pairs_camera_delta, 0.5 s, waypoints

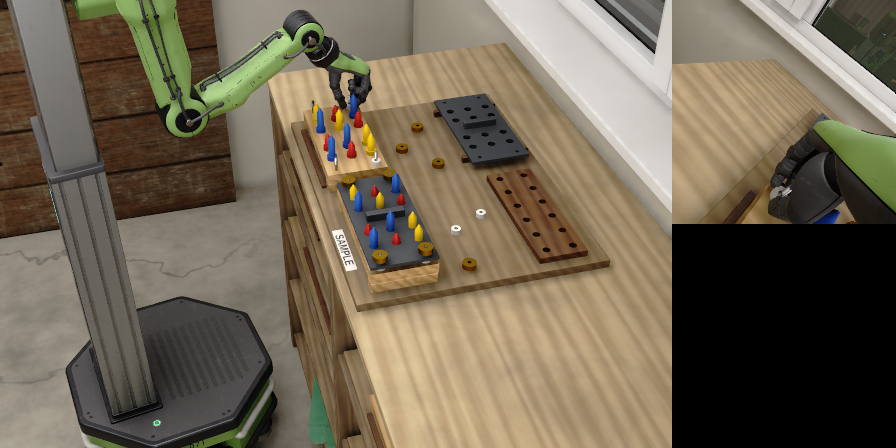R 29 -265 1984, 4 80 60, 89 -30 34, 10, tips 16 33 125, 24 57 126, 6 58 126, -10 42 60. Base. Camera 1060, -4 -80 -60

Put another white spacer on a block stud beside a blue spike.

position x=+0 y=+1 z=+0 rotation rx=+0.1 ry=-0.1 rz=+0.0 grip=+7 thumb thumb_x=+0 thumb_y=-4 thumb_z=+0 index index_x=+0 index_y=+4 index_z=+0 middle middle_x=+0 middle_y=+4 middle_z=+0 ring ring_x=+0 ring_y=-1 ring_z=+1 | base forward=+0 left=+0 turn_left=+0.0
